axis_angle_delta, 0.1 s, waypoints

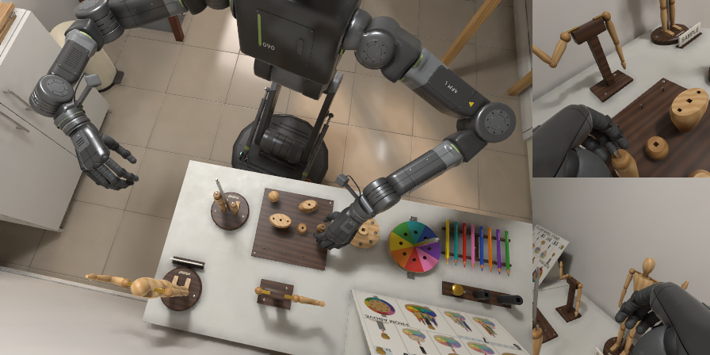R 535 -183 313, -6 56 -82, 68 62 38, 50, tips 15 14 125, 21 79 126, 4 80 125, -12 80 122, -27 82 109. L 409 298 69, -3 -34 -94, -100 9 0, 38, tips 15 -20 124, 21 -73 126, 4 -73 126, -13 -74 122, -28 -76 110. Base. Camera 645 222 1033, -30 -14 -94, -43 90 0

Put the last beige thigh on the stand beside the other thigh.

right position: 0.0 -0.1 0.0; rotation: -0.01 -0.99 -0.16 0.5; gripper: 4.9; thumb: 0.0 0.0 0.0; index: 0.0 -0.1 0.0; middle: 0.0 0.0 0.0; ring: 0.0 0.0 0.0; little: 0.0 0.0 0.0
left position: 0.0 0.0 -0.9; rotation: -0.06 0.99 0.14 0.4; gripper: 3.8; thumb: 0.0 0.0 0.0; middle: 0.0 0.0 0.0; ring: 0.0 0.0 0.0; little: 0.0 0.0 0.0
base: 0.0 0.0 0.0
